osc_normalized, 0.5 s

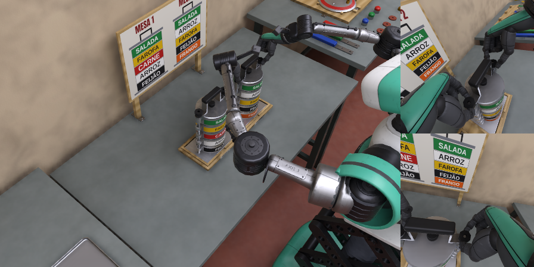R 617 -187 237, 12 33 -94, 94 -33 0, 10, tips 14 30 124, 16 63 125, 6 45 62, -10 43 56, -22 42 50. L 620 -46 238, -22 -27 -94, -78 63 0, 10, tips 13 -30 124, 15 -64 125, 7 -45 62, -10 -43 56, -22 -42 51. Base. Camera 36 869 1201, 41 -50 -76, -77 -64 0

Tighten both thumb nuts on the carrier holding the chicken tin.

[-0.004, 0.002, -0.001, 0.007, 0.000, -0.257, 1.00, 0.012, 0.001, 0.000, 0.000, 0.000, 0.000, 0.000, 0.000, 0.000, 0.000, 0.000, 0.000, 0.000, 0.000, 0.000, 0.001, -0.002, 0.000, 0.003, 0.002, -0.247, 1.00, 0.000, 0.000, 0.000, 0.000, 0.000, 0.000, 0.000, 0.000, 0.000, 0.000, 0.000, 0.000, 0.000, 0.000, 0.000, 0.000, 0.000, 0.000]
